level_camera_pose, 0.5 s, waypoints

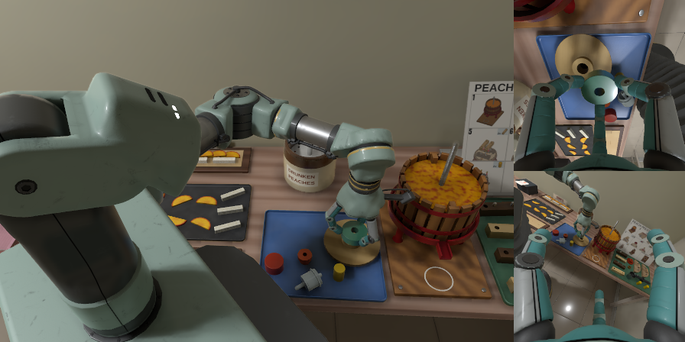R 302 392 103, -12 33 94, 99 11 9, 142, tips 0 -82 147, 71 41 147, -71 41 147. L 166 708 528, -1 100 2, 39 2 -92, 50, tips 0 33 146, 28 -17 146, -29 -16 146. Base. Camera 1606, -5 70 72, 100 7 0
R576598276488533594599511509142t500500500i500500500m500500500 L542677382499600502539502408050t500500500i500500500m500500500 B500500500

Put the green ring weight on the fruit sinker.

L534665414499600502539502408035t500490496i487507496m512507496 B501500500
